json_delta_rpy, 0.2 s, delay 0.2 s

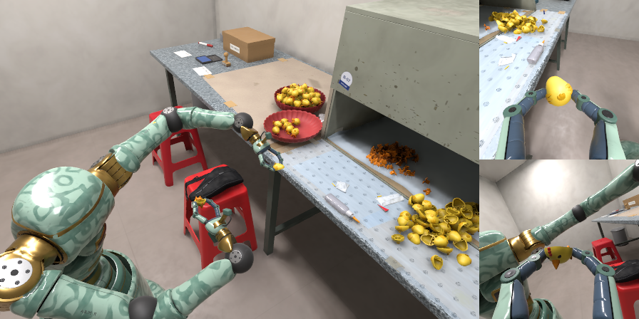R 383 127 859, -75 62 24, 55 77 -32, 24, tips 0 -18 96, 0 17 97. L 550 331 851, 73 -47 -50, -56 -83 -2, 23, tips 0 17 96, 0 -17 96. Camera 610 -350 1411, -19 76 -62, 97 24 -1

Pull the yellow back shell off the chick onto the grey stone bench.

{"right": {"grip": 0.10}, "left": {"position": {"x": 29.7, "y": 29.5, "z": -8.4}, "rotation": {"roll": 0.0, "pitch": 1.6, "yaw": 7.7}, "grip": 0.10}}
